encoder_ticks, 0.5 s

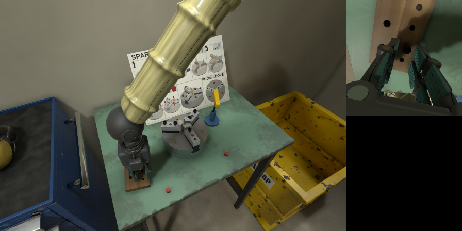R joints 125 11 40 117 -69 -41 -80, 599 15 48, 1 1 -100, -32 -95 -1, 28. Torso joints 654. Camera 297 52 582, 61 -34 -71, -52 -85 -4
3469,2177,2500,3384,1260,1587,1134,28,654

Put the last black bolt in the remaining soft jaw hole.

3469,2177,2500,3385,1259,1587,1135,0,654
